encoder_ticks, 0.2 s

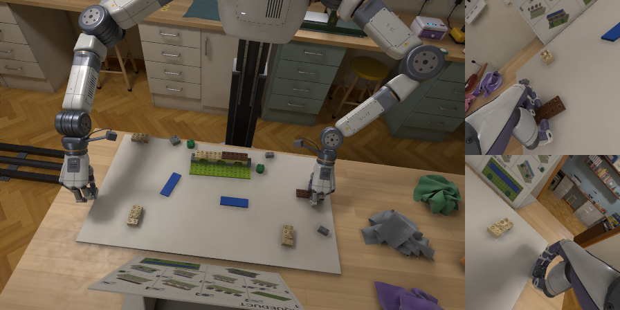R joints 45 54 -65 60 79 -30 -8, 619 -463 62, 0 0 -100, 99 14 0, 26, tips 16 24 124, 24 65 126, 6 66 125, -10 43 56, -22 42 51. L joints 65 50 -119 97 8 -42 102, 499 260 11, 0 0 -100, -100 1 0, 15, tips 17 -26 106, 18 -69 107, 6 -44 65, -10 -41 58, -22 -41 52. Torso joints 856. Base. Camera 1040 -44 851, -63 1 -78, -9 99 9
2554,2666,1312,2735,2945,1711,1960,26,16,24,124,24,65,126,6,66,125,-10,43,56,-22,42,51,2793,2615,694,3156,2138,1572,3206,15,17,-26,106,18,-69,107,6,-44,65,-10,-41,58,-22,-41,52,856,0,0,2048

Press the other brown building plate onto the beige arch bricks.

2554,2664,1312,2733,2947,1712,1958,11,20,55,113,22,48,120,6,53,119,-10,42,56,-21,41,51,2815,2624,684,3178,2152,1565,3200,0,18,-29,105,18,-65,106,6,-44,64,-10,-42,57,-21,-41,52,857,0,0,2048
